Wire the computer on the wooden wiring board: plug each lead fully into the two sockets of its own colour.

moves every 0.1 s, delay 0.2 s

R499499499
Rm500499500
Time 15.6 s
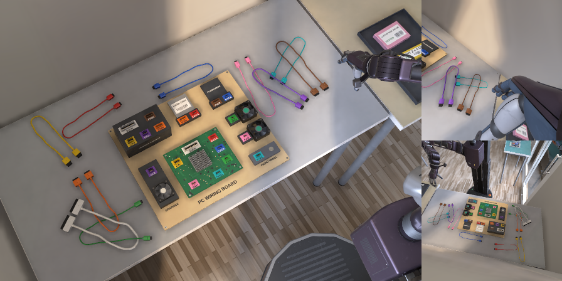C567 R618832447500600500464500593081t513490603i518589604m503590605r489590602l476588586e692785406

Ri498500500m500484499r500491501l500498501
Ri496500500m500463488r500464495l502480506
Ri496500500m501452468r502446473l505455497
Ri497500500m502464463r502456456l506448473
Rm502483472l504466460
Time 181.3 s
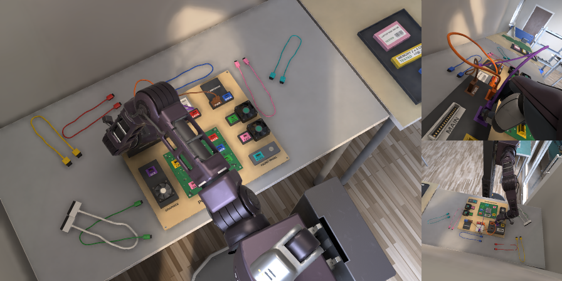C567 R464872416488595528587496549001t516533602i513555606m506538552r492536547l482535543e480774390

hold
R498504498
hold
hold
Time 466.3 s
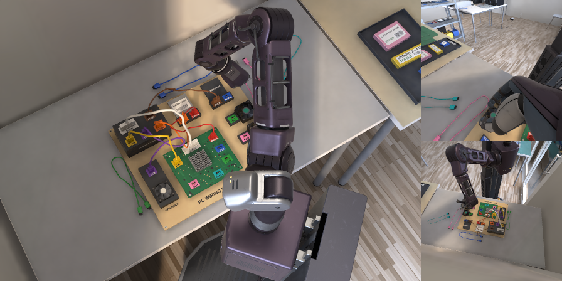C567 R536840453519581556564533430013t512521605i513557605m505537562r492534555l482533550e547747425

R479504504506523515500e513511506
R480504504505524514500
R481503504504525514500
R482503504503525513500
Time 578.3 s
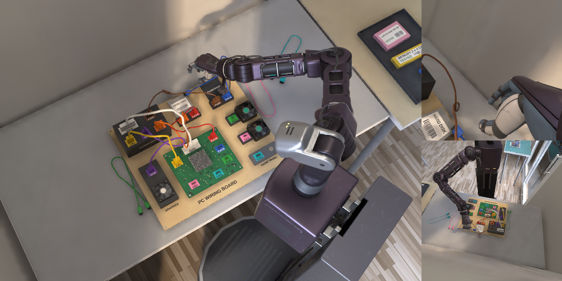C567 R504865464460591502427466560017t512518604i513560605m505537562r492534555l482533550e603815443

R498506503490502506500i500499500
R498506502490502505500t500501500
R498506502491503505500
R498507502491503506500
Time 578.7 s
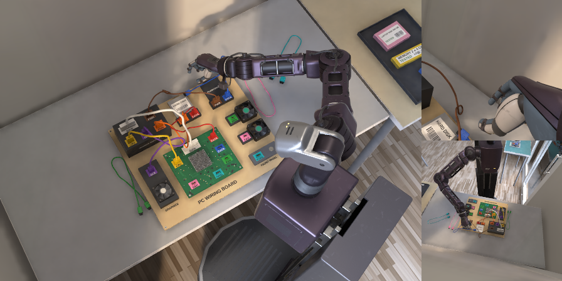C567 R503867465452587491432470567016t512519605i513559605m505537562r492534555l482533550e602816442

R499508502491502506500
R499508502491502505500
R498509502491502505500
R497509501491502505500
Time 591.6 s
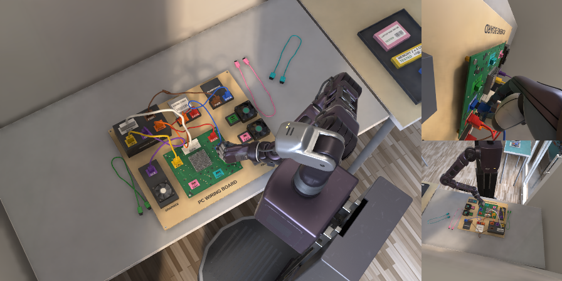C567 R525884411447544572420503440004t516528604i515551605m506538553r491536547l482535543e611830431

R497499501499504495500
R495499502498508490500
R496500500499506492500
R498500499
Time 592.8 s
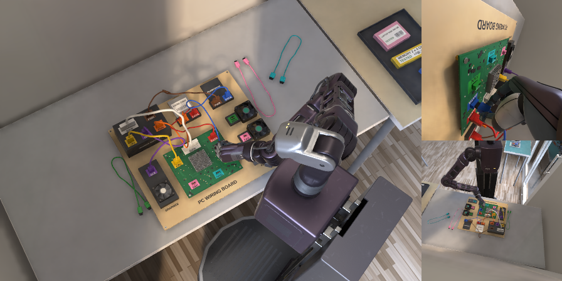C567 R524884411457550575417509446004t516528604i515551605m506538553r491536547l482535543e608831432

R501501499
R501502499
R500503499
R499504499
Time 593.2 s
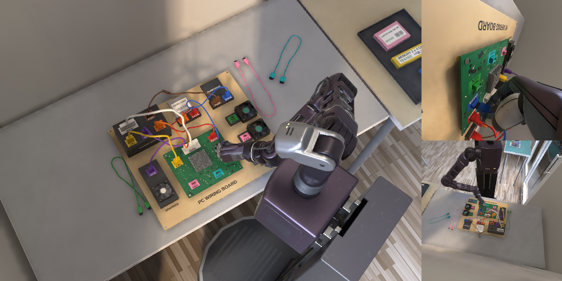C567 R524884411457550575417509446004t515528604i515551605m506538553r491536547l482535543e608831432

R499504500
R500504500
hold
hold
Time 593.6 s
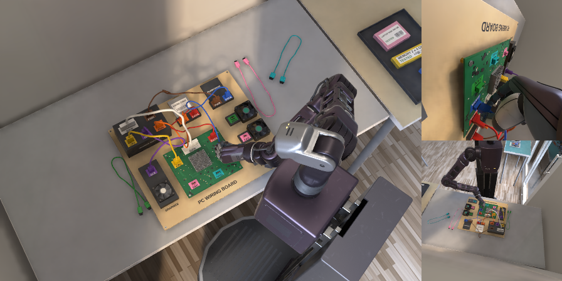C567 R524886411456550575417509446004t514528604i515551605m506538553r491536547l482535543e608832431

hold
hold
R500503501499499500500t504525489i502476489
R501505501498499501500i503475488
R501506501498498501500
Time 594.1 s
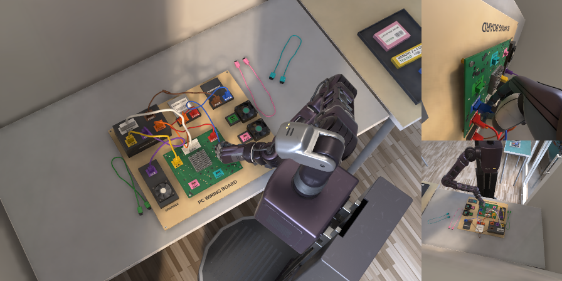C567 R524886411456550575417509445004t514528604i515551605m506538553r491536547l482535543e608832431

R501507501498498501500t506525488e501497502
hold
R500506501
hold
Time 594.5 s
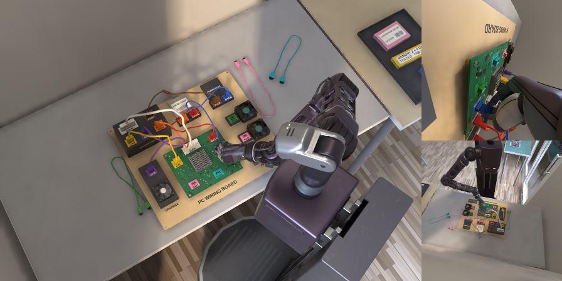C567 R524887411453550572418505443003t511529604i513551605m506538553r491536547l482535543e609831432

hold
Rt509529486i506472485
R501505501t510532483i507468482
R501506500t510533482
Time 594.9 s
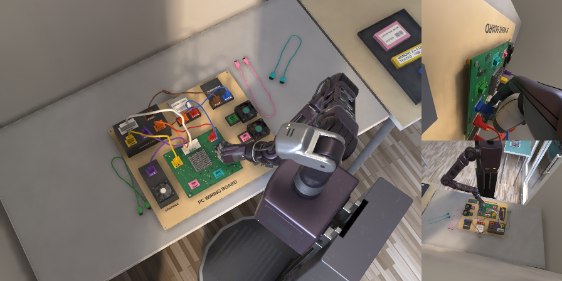C567 R524887411453550572418505443003t511529604i513551605m506538553r491536547l482535543e609831432

R501507500i508468481
R501508501
R501508501
R501508501t507532482i507467480
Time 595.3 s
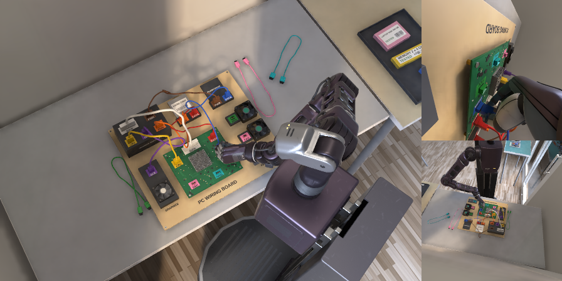C567 R524887411453550573418505443003t510529603i513551605m506538553r491536547l482535543e609831432

R501508501499500499500
hold
hold
R502507502499500500500
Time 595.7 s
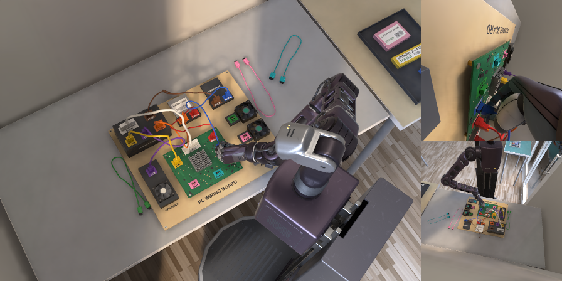C567 R525887411452550572418504443002t507530603i513551605m506538553r491536547l482535543e609831431

R502507502498500501500
R503507502498500502500
R503507503498500502500t510530484
hold
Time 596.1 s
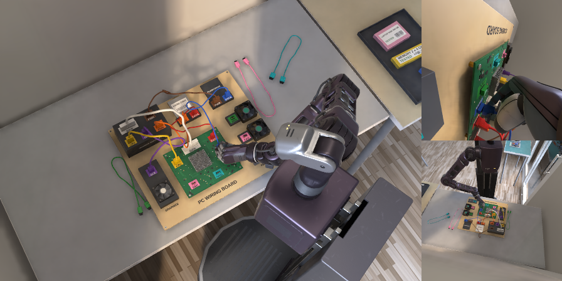C567 R525887411451550571418501443001t507531602i513552605m506538553r491536547l482535543e610831431

hold
hold
R502505503495500500500t510527486i507466481
R502503503490500502500t510526487i507467482
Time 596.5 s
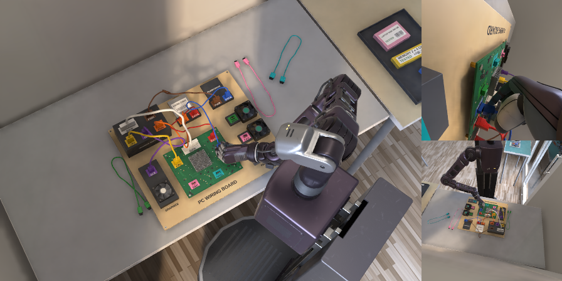C567 R525888411449549571418498443001t506532602i513553605m506538553r491536547l482535543e611831431

R502503504487500503500t510525488i507468483
R502503503486499504500i507469484
R502503503486499504500
R502504503487499504500t509524489i506470485
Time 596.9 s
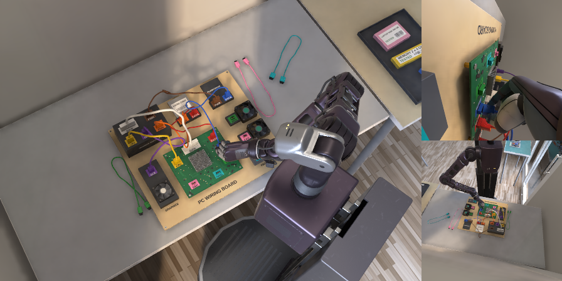C567 R525887411447556563419486443001t506532602i513553605m506538553r491536547l482535543e612829431

R502504502492499502500
hold
hold
R500505501499500499500
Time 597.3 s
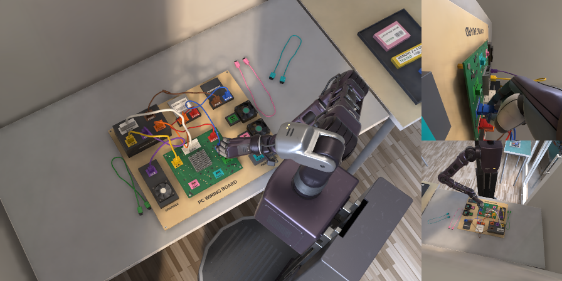C567 R525887412442562554421474445001t506532602i513553606m506538553r491536547l482535543e615827432

Rt510524489i506468484
R501505500499500501500i506467483
R501506500498500502500
R501508500497500503500
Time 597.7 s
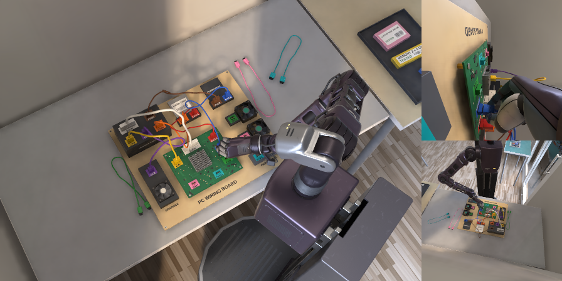C567 R525887412442562553421473445000t506533602i513553606m506538553r491536547l482535543e615827432

R501508500497500503500
hold
R501507500
hold
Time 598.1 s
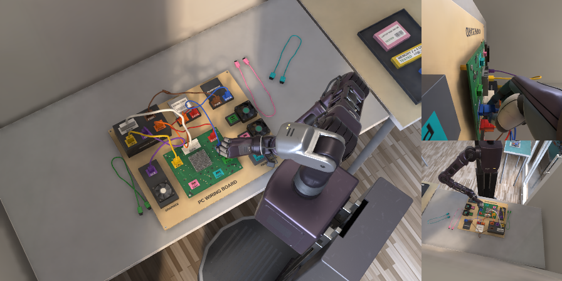C567 R525888411438560551423466446000t504534601i513554606m506538553r491536547l482535543e616828431

Rt513522490i506466481
R501507501499499499500
R502508501498499500500
R502509501497500502500
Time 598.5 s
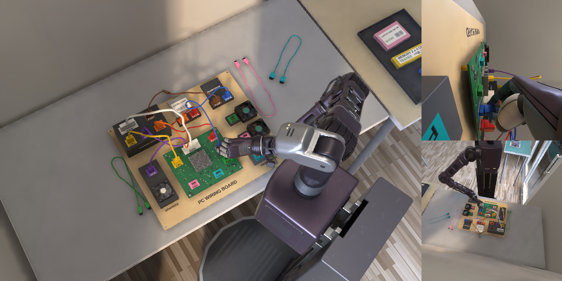C567 R525888411438560551423466446000t504535601i513554606m506538553r491536547l482535543e616828431

R502511501496500503500t512522489i506466482
R502512500496500503500
R502511500
hold
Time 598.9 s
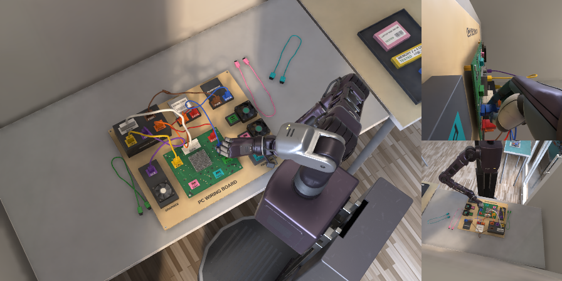C567 R526889411435558549425460448000t502537600i513555606m506538553r491536547l482535543e616829430

hold
hold
R502509501498500500500
R502510501497500501500
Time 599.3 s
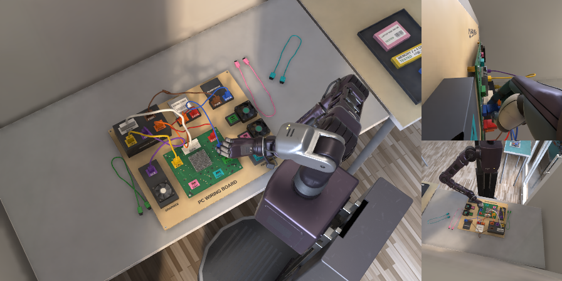C567 R526889411434557548426458448000t500538599i513555606m506538553r491536547l482535543e616829430

R502511501497499502500
R502512501497499502500t515517493
hold
hold
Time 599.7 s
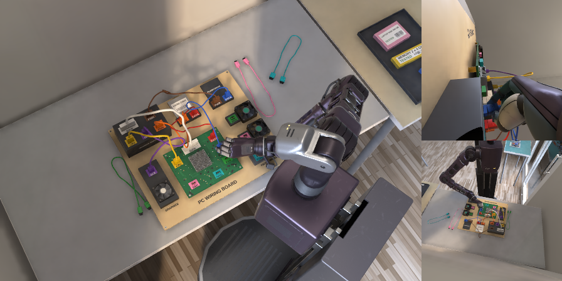C567 R526890411432557546427453450000t500540598i514555606m506538553r491536547l482535543e615830429

R502511501
hold
R502510501501500501500
R501507502499500497500t515513495i505467484
R500503502496500493500
R498501502495500490500t515512496i505467485
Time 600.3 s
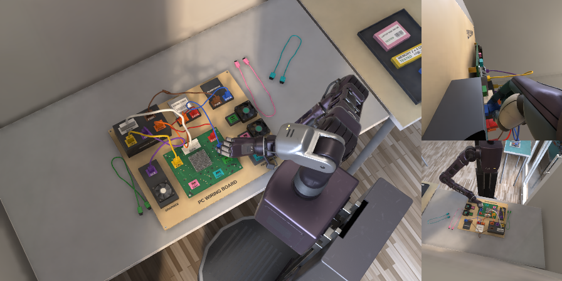C567 R526890411432559545427453451000t499541597i514556606m506538553r491536547l482535543e615830430

R498499502495500490500
R499500501496500493500t515512496i505469486
Rt514513495
Rt513513495i505469486
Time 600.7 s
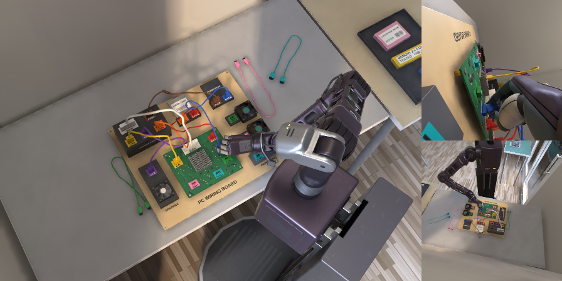C567 R526889411440569540421459454000t501539599i514556606m506538553r491536547l482535543e616827431

hold
R499503500501500499500t513513495i505471487
R499503500505499497500t512511497i504473489
R500502500510499494500t512510497i504474490
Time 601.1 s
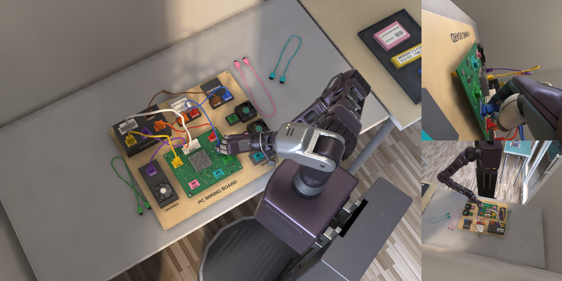C567 R526889411441570540421459455000t500538599i513556606m506538553r491536547l482535543e616826432

R500501499512499492500t512509498i503476491
R499502499513499492500t510508498e492499504
R499502499513498492500i501477491
R500503498512498492500t507508497
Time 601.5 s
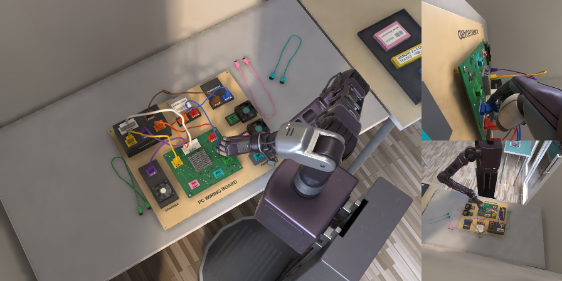C567 R526888412446567551419473448000t504537600i520555607m506538553r491536547l482535543e614826433

R501504498508499494500i496479492
Ri499479492
hold
R500502501t507513496i503480493
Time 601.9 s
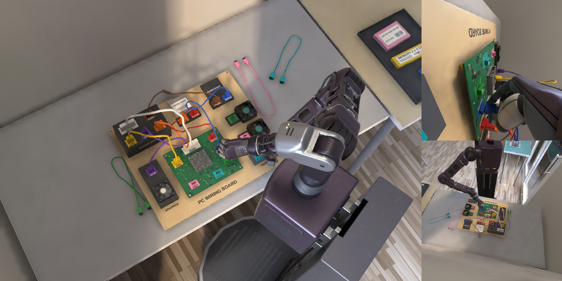C567 R526888411450564558418485445000t504534601i514555606m506538553r491536547l482535543e612826433

hold
Rt505511497i502485496
Rt502503499i500495499
R499502501500500500500t500498500i499501500
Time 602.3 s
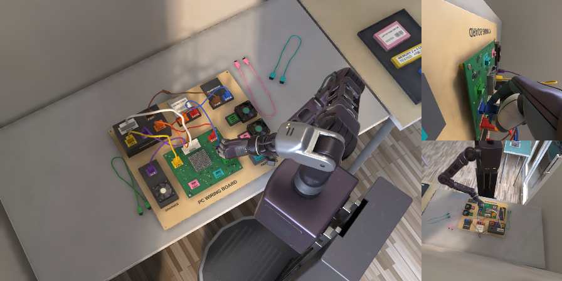C567 R526888411450565558418485445000t503534601i514555606m506538553r491536547l482535543e612826433

R498501501t500496500i499503499
R498500500501500499500t500494500i499504499
R497495499507500497500t505489502i499505499m500499504r500499504l500500501
R497490497513499494500t507490503i500502500m500500505r500499503l500498505
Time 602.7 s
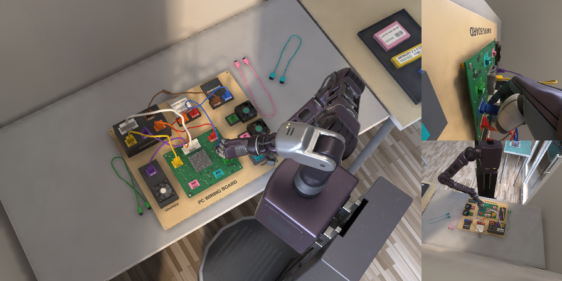C567 R526888412450564558418485445004t503531601i513558606m506538553r491536547l482535543e612827433

R497487496515498492500t507493503m500500505r500498506l500499504
R498487497515498491500t505497502i500498500m500500505r500500503l500499502
R503491501510499494500m500499504r500501503l501499502
R508496505t502499500r500500502l501499502
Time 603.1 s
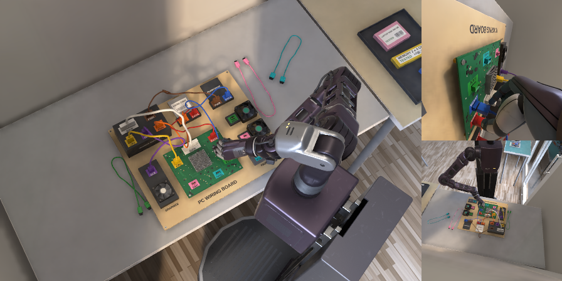C567 R525883411455557569419505442016t510520605i512560606m506537559r491534552l481534547e609827434

R507499504m500500502r500500502l501499502
hold
Rr500499501l500500501
hold
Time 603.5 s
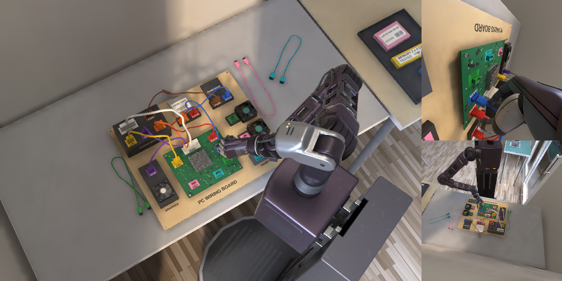C567 R527882413456555570419508442016t512520605i512560606m506536561r492535554l482532549e610825435

hold
R500500500r500500501
Rt501505500i501493500
hold
Rt501505500i501493500
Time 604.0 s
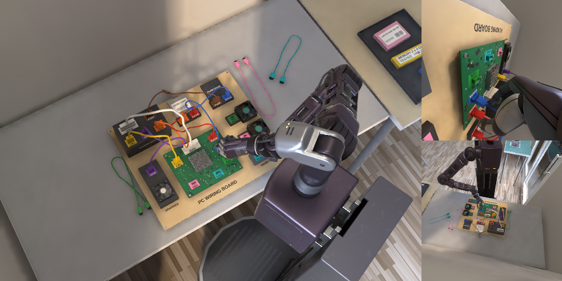C567 R527882413456555570419508442016t512520605i512560606m506537562r492534555l482532550e610825435

Rt500504500i500495500
Rt500504500
Rt500507498i501489497r500500499
R500501500t500502500i500497499r500499500
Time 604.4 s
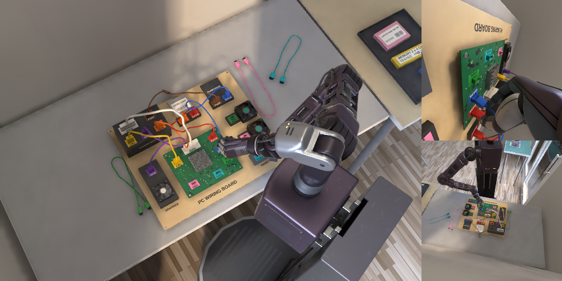C567 R527882413456555570419508442008t513525605i513554606m506537562r492534556l482532550e610825435

R500502500
R500503501
R500505501
R501507500r500501500
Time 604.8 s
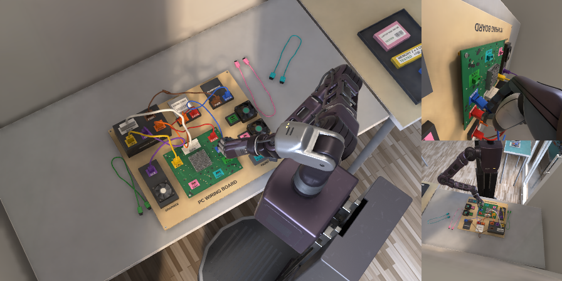C567 R527882413455555570419508442003t513528604i513551606m506537562r492533556l482532550e610825435

R501509499
R502511498
R502513499i501497499
R503513500
